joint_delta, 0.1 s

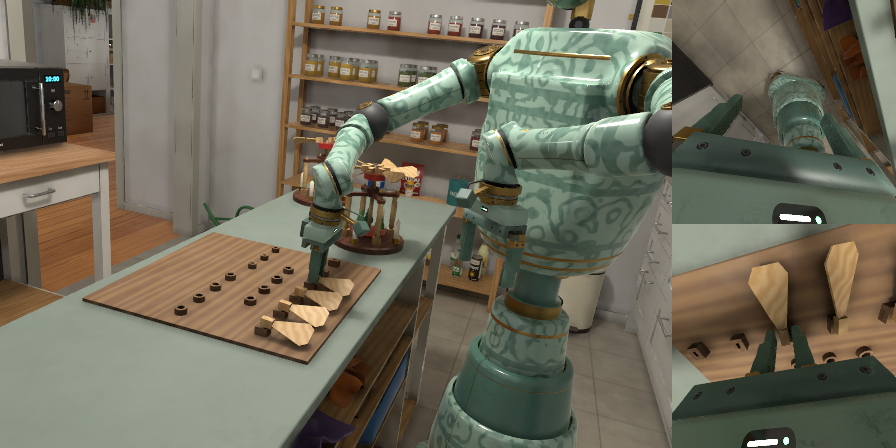R joints 66 18 -88 72 89 -91 -54, 502 -112 43, 6 -6 -100, 67 74 0, 22. L joints 86 45 -107 134 98 -93 119, 298 163 160, -1 0 -100, 0 -100 0, 110. Torso joints 419. Base. Camera 926 889 504, -40 -87 -30, -92 39 10

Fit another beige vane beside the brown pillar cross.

R496497500492493507494500 B500500500
